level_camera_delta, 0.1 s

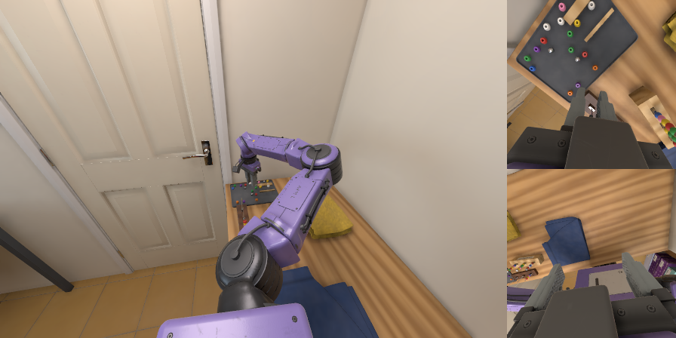R 299 139 -11, 0 100 0, 10 0 -99, 94. L -8 492 647, 9 99 7, 70 -1 -72, 22. Base. Head 84 33. Camera 635, 0 55 84, 100 0 0

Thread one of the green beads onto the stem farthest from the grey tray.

R500500500500500500500 L508515568505497496500 B500500500
